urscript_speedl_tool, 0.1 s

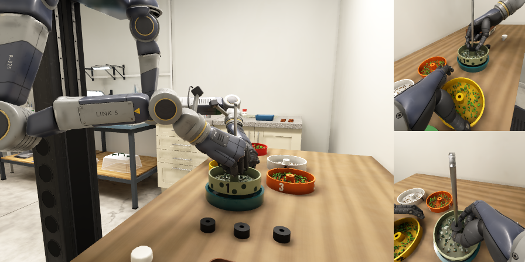R 91 187 569, 22 81 54, 92 0 -39, 14, tips 15 26 124, 15 67 125, 6 43 74, -10 40 65, -21 39 59. L 101 230 761, -39 88 -26, -54 0 84, 96, tips 15 37 105, 21 -131 105, 4 -130 108, -12 -130 105, -30 -124 85. Base. Camera 268, 0 16 99, 100 1 0

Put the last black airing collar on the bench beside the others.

speedl(in_tool([0.034, -0.003, -0.052, 0.00, 0.00, 0.00]), a=5) # right
rq_move(255) # right
set_thumb([0.000, 0.010, -0.002]) # right
set_index([0.002, -0.014, -0.003]) # right
set_middle([0.000, 0.001, -0.013]) # right
set_ring([0.000, 0.000, -0.013]) # right
set_little([0.000, 0.000, 0.000]) # right
speedl(in_tool([0.032, -0.023, -0.155, 0.06, -0.01, -0.11]), a=5) # left
rq_move(0) # left
set_thumb([-0.004, -0.007, 0.009]) # left
set_index([-0.002, 0.011, 0.010]) # left
set_middle([0.000, 0.000, 0.000]) # left
set_ring([0.000, 0.000, 0.000]) # left
set_little([-0.005, -0.006, -0.009]) # left
set_base([0.000, 0.000, 0.00])
